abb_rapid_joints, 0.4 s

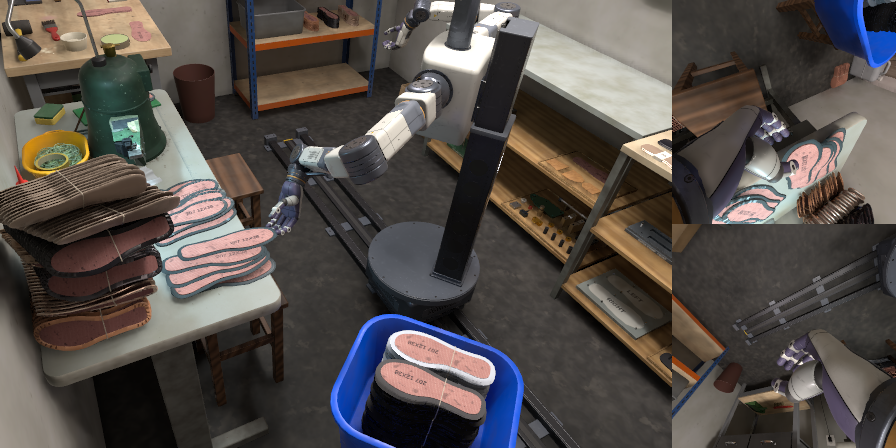R joints 75 106 -77 118 -105 56 33, 458 -562 884, 92 -24 -30, -30 7 -95, 21, tips 15 29 124, 21 65 126, 5 65 126, -12 65 121, -28 68 109. L joints 78 86 -111 118 -148 98 121, 333 608 760, 13 99 -1, 20 -2 98, 39, tips 15 -20 125, 21 -74 125, 4 -74 125, -13 -75 121, -28 -77 109. Torso joints 537. Base. Camera -236 1547 1706, 29 -70 -65, -90 -43 6
T_ROB_R: MoveAbsJ [74.8,106.3,-77.2,118.2,-105.5,55.6,32.9], vmax, fine, tool0;
T_ROB_R: g_MoveTo 21.4;
T_ROB_R: Set_thumb [15.0,28.8,124.4];
T_ROB_R: Set_index [21.0,65.1,125.8];
T_ROB_R: Set_middle [4.6,65.2,125.8];
T_ROB_R: Set_ring [-12.5,65.1,121.5];
T_ROB_R: Set_little [-27.7,67.5,109.2];
T_ROB_L: MoveAbsJ [77.9,85.9,-111.5,117.9,-147.6,98.5,121.1], vmax, fine, tool0;
T_ROB_L: g_MoveTo 39.4;
T_ROB_L: Set_thumb [15.2,-19.7,124.7];
T_ROB_L: Set_index [21.0,-73.9,125.1];
T_ROB_L: Set_middle [3.9,-74.1,125.2];
T_ROB_L: Set_ring [-12.9,-75.1,121.5];
T_ROB_L: Set_little [-27.6,-76.9,109.1];
Set_torso [537.0];
Set_base [0.0,0.0,0.0];

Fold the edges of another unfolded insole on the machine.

T_ROB_R: Set_thumb [15.0,28.1,123.8];
T_ROB_R: Set_index [21.1,65.5,125.9];
T_ROB_R: Set_ring [-12.6,65.4,121.6];
T_ROB_R: Set_little [-27.5,67.4,108.9];
T_ROB_L: MoveAbsJ [77.7,87.0,-111.1,115.9,-148.0,96.0,119.1], vmax, fine, tool0;
T_ROB_L: g_MoveTo 27.6;
T_ROB_L: Set_thumb [15.2,-26.7,124.7];
T_ROB_L: Set_index [21.0,-69.9,125.1];
T_ROB_L: Set_middle [3.9,-69.1,125.2];
T_ROB_L: Set_ring [-12.9,-70.1,121.5];
T_ROB_L: Set_little [-27.6,-71.9,109.1];
Set_base [0.1,0.0,0.0];
